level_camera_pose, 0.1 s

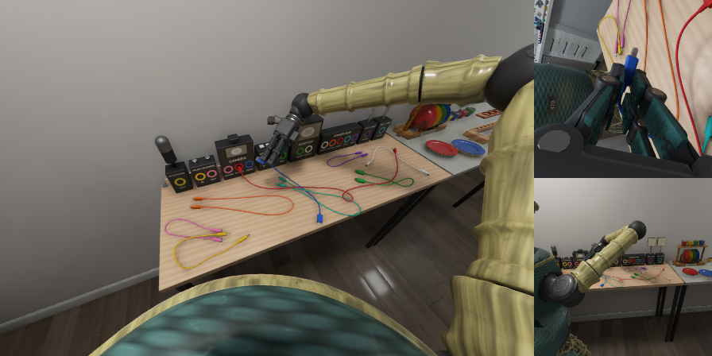R 7 407 487, -54 55 -64, 29 83 48, 10. Base. Head 5 46. Camera 1415, 0 72 70, 100 0 0
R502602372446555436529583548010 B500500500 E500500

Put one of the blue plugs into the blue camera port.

R497603375423539449529592527000
